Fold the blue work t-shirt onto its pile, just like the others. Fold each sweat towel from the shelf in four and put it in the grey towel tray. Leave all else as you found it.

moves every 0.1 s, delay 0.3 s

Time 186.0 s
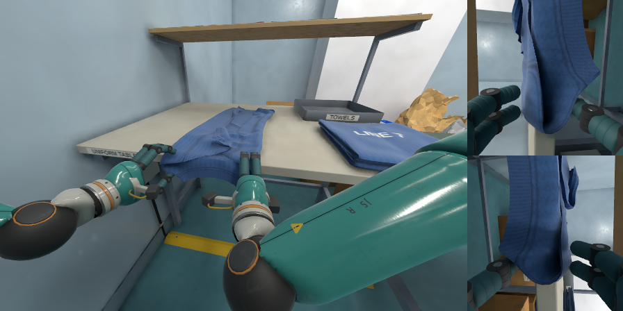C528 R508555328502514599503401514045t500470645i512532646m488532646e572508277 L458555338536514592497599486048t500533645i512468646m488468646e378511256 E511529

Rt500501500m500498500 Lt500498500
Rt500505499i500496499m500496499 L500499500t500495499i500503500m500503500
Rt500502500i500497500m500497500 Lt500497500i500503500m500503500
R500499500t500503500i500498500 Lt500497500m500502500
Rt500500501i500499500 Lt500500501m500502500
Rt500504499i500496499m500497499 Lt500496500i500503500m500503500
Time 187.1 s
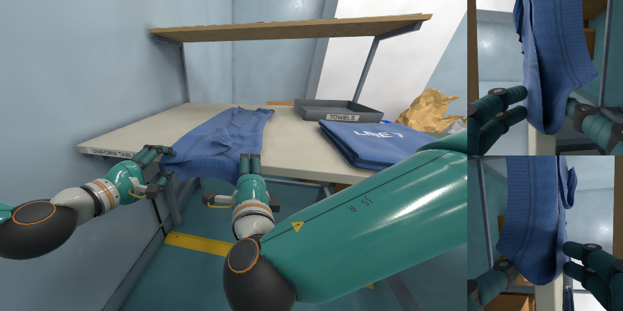C528 R508554328502514599503401514033t500475645i512525646m488525646e572508277 L458555338536514592497599486033t500525645i512475646m488475646e378511256 E511529

Rt500510497i500491498m500491498 L500499500t500490497i500510498m500510498
R500499500t500507499i500493499m500493499 Lt500494499i500507499m500507499
Ri500495499m500494499 L500499500t500495499i500506499m500506499
R500499500t500505499i500495499m500494499 L500499500t500495499i500505499m500506499
R500499500t500505499i500495499m500494499 L500499500t500495499i500505499m500506499
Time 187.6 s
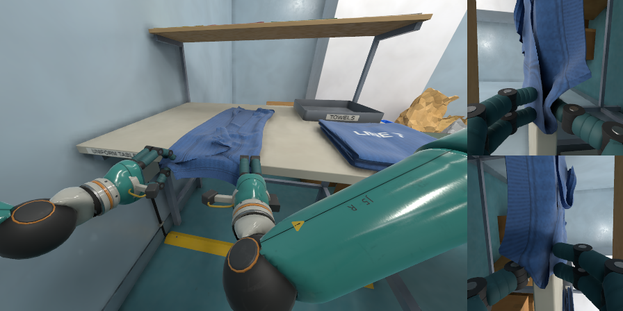C528 R508554328502514599503401514007t500490640i512514643m488514644e572508277 L458555338536514592497599486006t500509641i512487644m488486644e377511256 E511529

L500499500t500495499i500505499
Rt500505498i500495499m500494498
Rt500505499m500494499 Lt500497499i500504499m500504499
R500500501i500495499m500494498 Lt500496499m500505499
R500499501t500506498i500494499m500493498 L500500500t500494498i500506498m500507498
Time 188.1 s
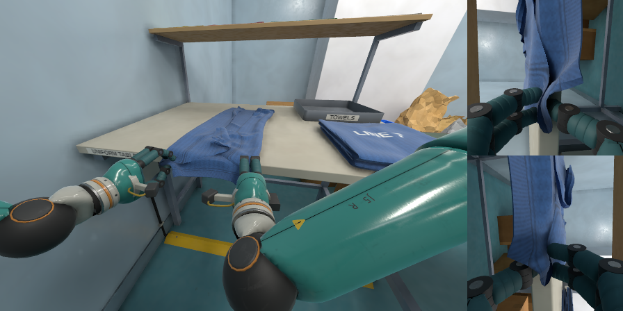C528 R508553328502514599503401514000t500493642i512510644m488511645e572508277 L458554338536514592497599486000t500507642i512490644m488489645e377511257 E511529

Rt500507497i500493498m500492497 L500499500t500493497i500507498m500508497
Rt500508497 Lt500492497i500508498
R500500500 Lt500493497
Lt500492497
Rt500508496m500491497 Li500508497m500508497
R500499500i500493497
L500499500t500491496i500509497m500509497
hold
Rt500509496
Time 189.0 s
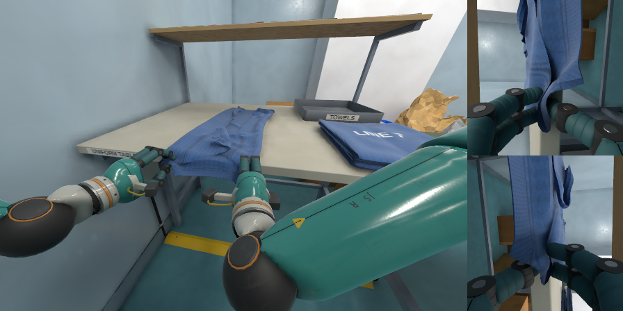C528 R508553328502514599503401514000t500493643i512509645m488510645e572507277 L458554338536514592497599486000t500506643i512490645m488490645e377511257 E511529

Li500509496
Ri500492497 Lm500509497
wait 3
Lm500509496
R501500500
R502497501 L501497501
R504493501 L503492502
R505489502e505490505 L504489503
R506487502 L504487503
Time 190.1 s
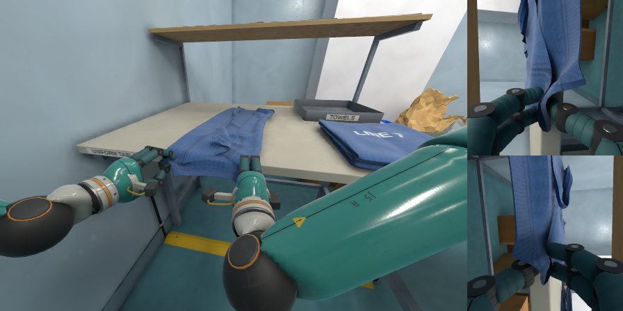C528 R508553328502514599503401514000t500493643i512509645m488510645e573507277 L458553338536514592497599486000t500507643i512491645m488491646e377510257 E511529

R508486503 L505485503
R509484503500501500500 L506482503
R510481503 L508480504e500492510
R510479504 L509479505e501492512
R512477506e514481504 L510477506e502492512
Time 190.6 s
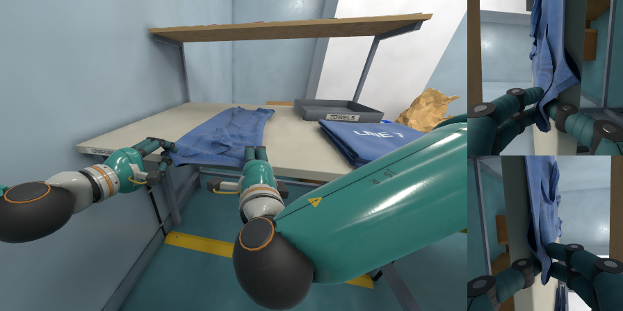C528 R512545330502514599503401514000t500493643i512509645m488510645e577502279 L461545340536514592497599486000t500506643i512491645m488491645e377508259 E512529

R513477506e515479503 L510476506e503493512
R514476506e516479502 L511475506e503493512
R514477506e517481501 L512476507e504493514
R514476507e517480500 L513476508e506493515
R515476508499500500500e517479499 L514477509e507494516
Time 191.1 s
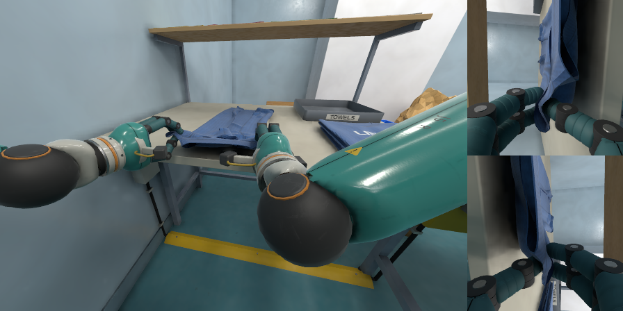C528 R518534332502514599503401514000t500493643i512509645m488510645e585492281 L466534342536514592497599486000t500506643i512491645m488491645e378503266 E511529

R515477509e517479498 L514477509499500499500
R516477510e517479497 L515477509
R516477510e517478496 L516476510
R516477510 L516477510
R516477510499500501500 L516478510499499501500
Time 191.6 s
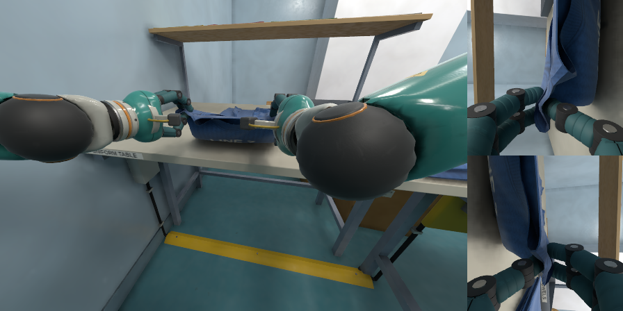C528 R526522337502515599502401515000t500493643i512509645m488510645e594480280 L473521347536515592497599485000t500506643i512491645m488491645e381500274 E511529

R516477510 L516478510
R515477510e514478493 L515477511
R514477510 L515477511
R514477510 L514477510499500500500
R514477510499500500500 L513477510e512487516
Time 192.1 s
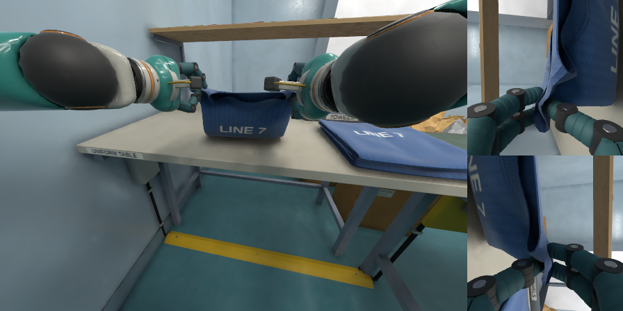C528 R535509342502516599503401516000t500493643i512509645m488510645e603469277 L482509353535516592497599484000t500506643i512491645m488491645e389498284 E512529

R513476510 L513476509e511486515
R512476509 L511477509e511488514
R511476509 L510477509499500500500
R510476508499500500500 L510476508
R510474508e507480491 L510474508
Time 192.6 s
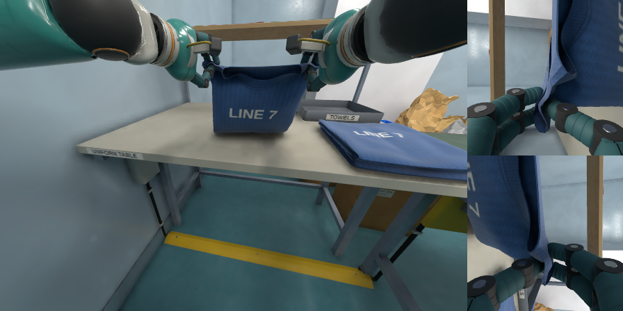C528 R542495348502517599503401517000t500493643i512509645m488510645e609459272 L490496359535517592497599483000t500506643i512491645m488491645e396492292 E511529

R509476508e505481492 L509476508499500500500
R509476508499500501500e504483492 L509475508
R509476508 L508475508
R509475508 L508476508
R508474507 L508475508
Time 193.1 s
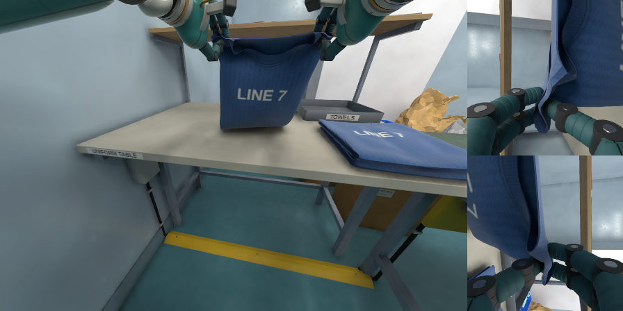C528 R547483353502518598503402518000t500493643i512509645m488510645e613450268 L495483363536518592496598482000t500506643i512491645m488491645e401485299 E511529

R508475507 L508475508499500500500
R507475507499500500500e502484492 L507475507e510482508
R507477507e501484493 L506477506
R506478506 L505479506
R505481505 L505481506499500500500
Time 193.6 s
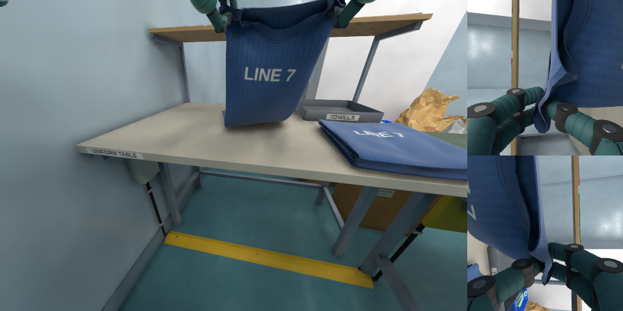C528 R551470357502519598504402519000t500493643i512509645m488510645e615443263 L499470367536519591496598481000t500506643i512491645m488491645e407478304 E512529

R504482505 L504482505
R503485504 L503485504
R503487503499500501500 L502487503
R503489503 L502489503
R502491502500500500500 L501490502
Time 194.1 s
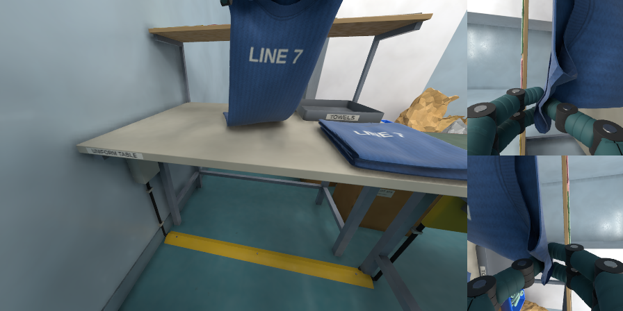C528 R554459360502520598504402520000t500493643i512509645m488510645e615438261 L502459371535520591496598480000t500506643i512491645m488491645e411472306 E511529

R501495501 L501495501
hold
hold
hold
hold
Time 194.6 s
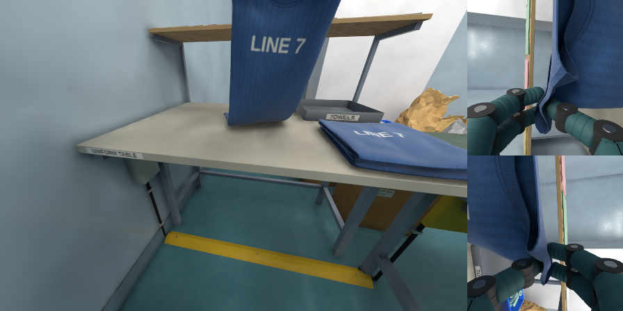C528 R555455361502521598504402521000t500493643i512509645m488510645e615436260 L503455371536520591496598480000t500506643i512491645m488491645e413470307 E511529

hold
hold
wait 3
R501496501 L500496501
R501492502e497493499 L500492503
R501488503 L500487504
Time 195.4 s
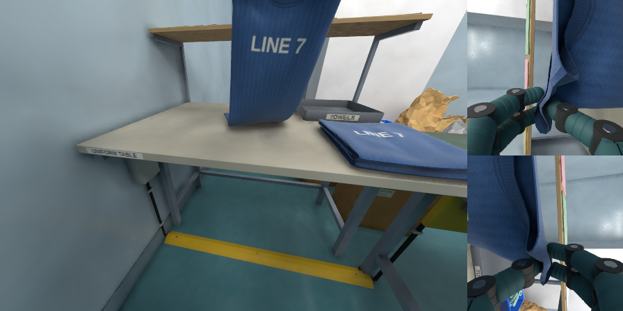C528 R555455361502521598504402521000t500493643i512509645m488510645e615436260 L503455371536520591496598480000t500506643i512491645m488491645e413470307 E511529

R501485504 L500485504
R501482505 L501482504
R501479505 L501480505e505485502
R501476506 L501477506
R501475506 L501475507
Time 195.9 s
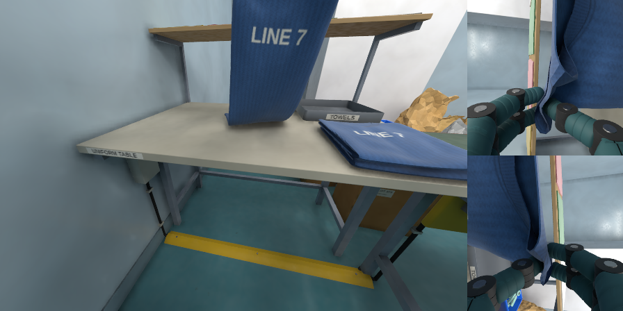C528 R555449363502521598504402521000t500493643i512509645m488510645e614433260 L503448374535520591496598480000t500506643i512491645m488491645e415466308 E511529

R501474506e495488498 L502474506
R502475506e495487497 L501474506
R502474506 L501473506500500500500
R502476506500499500500 L501476506
R501474506 L501475505
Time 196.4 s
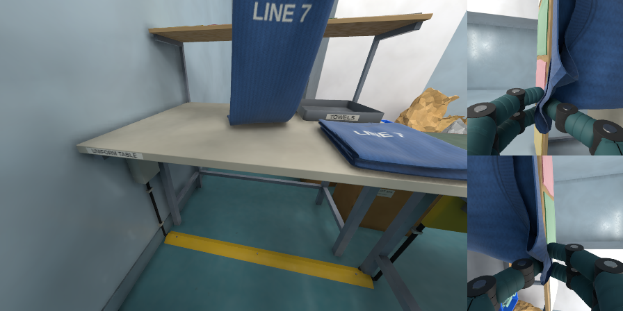C528 R556434367502521598504402521000t500493643i512509645m488510645e611427259 L504434377536520591496598480000t500506643i512491645m488491645e418458309 E511529

R501474505 L501475505
R501475504 L501475505
R501475504 L500474504
R501475504e492490500 L500475504
R501475504501500500500e492489499 L501475504
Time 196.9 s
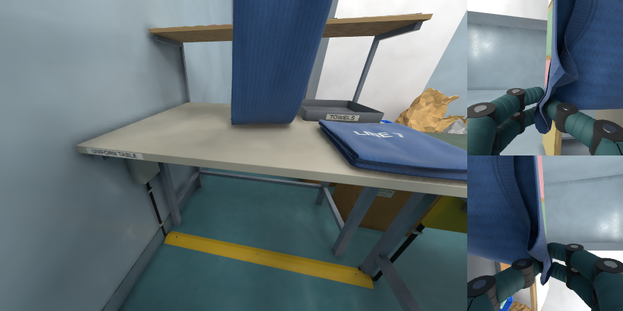C528 R557420370501521598504402521000t500493643i512509645m488510645e608423259 L504420380536521591496598479000t500506643i512491645m488491645e423451309 E512529

R502475504 L501475504
R502476504 L501475503501500500500
R501476504501500500500 L500476504
R501476503 L500476504
R500476503 L500476503501500500500
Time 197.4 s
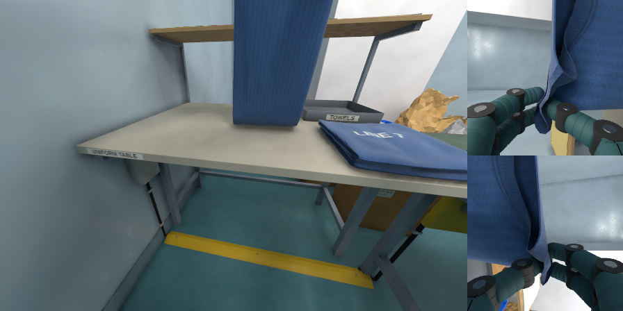C528 R557409372501520598503402520000t500493643i512509645m488510645e603419260 L505408382536520591496598480000t500506643i512491645m488491645e429443309 E511529

R501476503501500500500 L500475503
R501476503 L501476503
R501476502501500500500e488490500 L501477503501500500500e509483495
R501476502 L500476502
R500477502501500500500 L499476502501500499500
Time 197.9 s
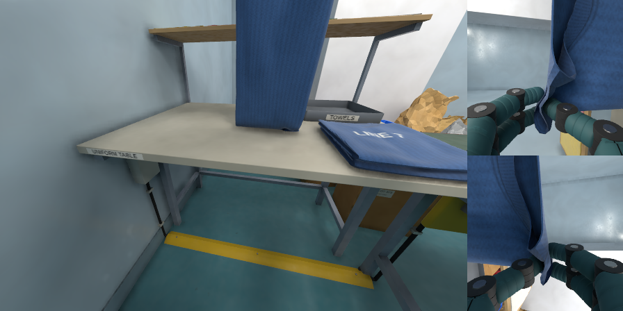C528 R557396374501519598503402519000t500493643i512509645m488510645e598415261 L505395384536520591496598481000t500506643i512491645m488491645e435435307 E512529

R501478502 L501478501501500499500
R501481502501500500500 L500482502
R501483502 L500483502
R500486501 L500485501501500500500
R500489500501500500500 L500489500
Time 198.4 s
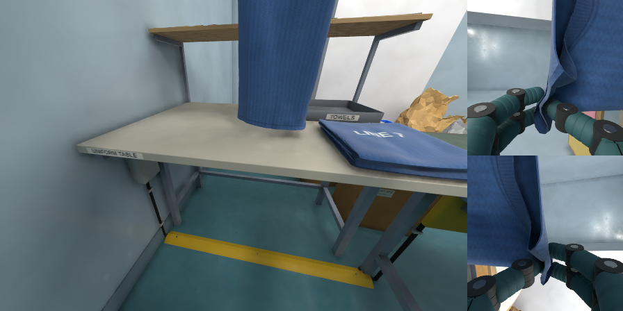C528 R558383375501518598504402518000t500493643i512509645m488510645e591411262 L506383386536518592496598482000t500506643i512491645m488491645e441426304 E512529

R500491500 L500491500
hold
R501498500 L500498500
hold
hold
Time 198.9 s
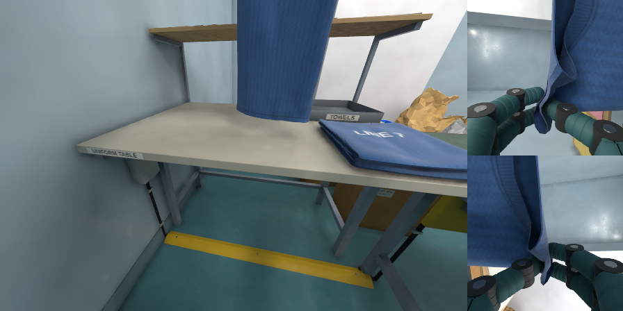C528 R558378376501517599504402517000t500493643i512509645m488510645e587410263 L506378386536518592496598482000t500506643i512491645m488491645e444423302 E511529

hold
R500500500
hold
hold
hold
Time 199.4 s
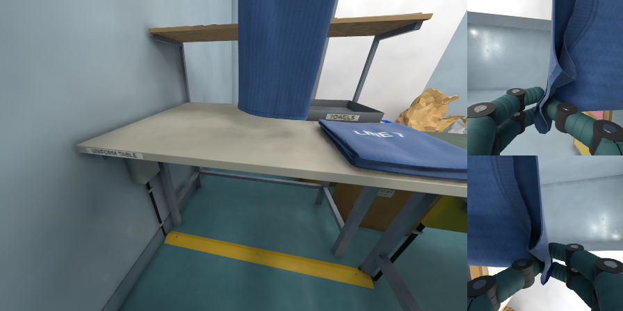C528 R558378376501517599504401517000t500493643i512509645m488510645e587410263 L506378386536518592496598483000t500506643i512491645m488491645e444423302 E511529

hold
hold
hold
hold
hold
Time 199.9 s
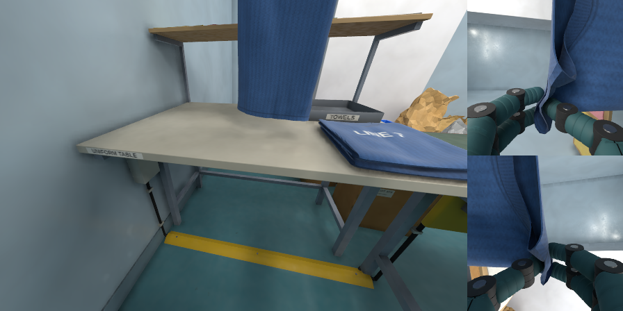C528 R558378376501517599504402517000t500493643i512509645m488510645e587410263 L506378386536518592496598483000t500506643i512491645m488491645e444423302 E511529

hold
hold
hold
hold
hold
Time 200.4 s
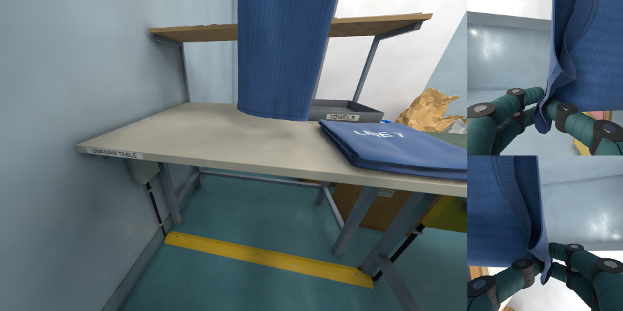C528 R558378376501517599504402517000t500493643i512509645m488510645e587410263 L506378386536518592496598483000t500506643i512491645m488491645e444423302 E511529

hold
hold
hold
hold
hold
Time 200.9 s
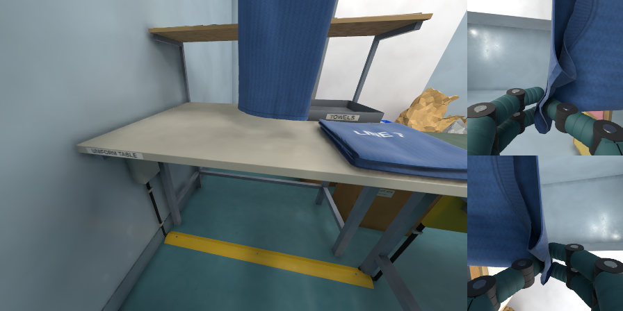C528 R558378376501517599504402517000t500493643i512509645m488510645e587410263 L506378386536518592496598483000t500506643i512491645m488491645e444423302 E511529

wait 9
E495497
E474487
E442471
E410455
E388444
E384442
E398450
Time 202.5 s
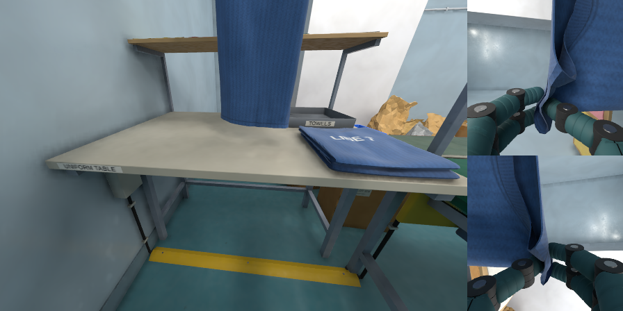C526 R543377380493517598502402517000t500493643i512509645m488510645e582408270 L491377385528518594498598482000t500506643i512491645m488491645e437421297 E500523

E430465
hold
hold
hold
hold
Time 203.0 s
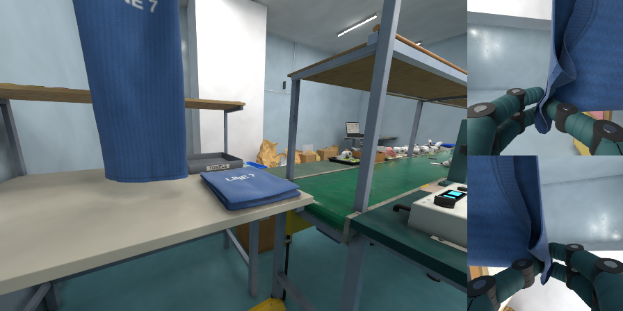C510 R456384379442517580493402516000t500493643i512509645m488510645e547416306 L408384356474518595507598484000t500506643i512491645m488491645e409429252 E472509

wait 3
R503500501 L502500501
R505499502 L505500502
R508499504 L508499504
R511499504 L510499505
R513500505 L512500505
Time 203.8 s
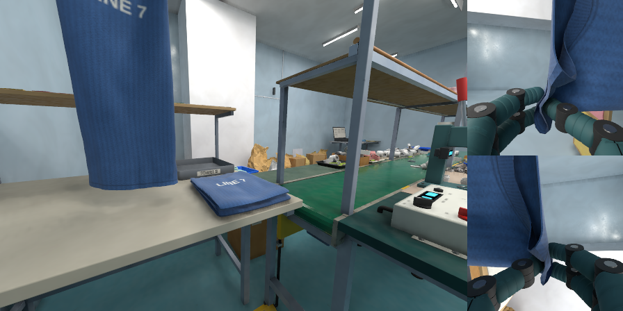C509 R449385376438517577492401515000t500493643i512509645m488510645e543417309 L402385351469518594508598484000t500506643i512491645m488491645e408430247 E472509

R514500506 L513500506
R515500507 L514499506
R514499506e511499500 L515499506
R515499506 L515499506
R514499506 L514499506
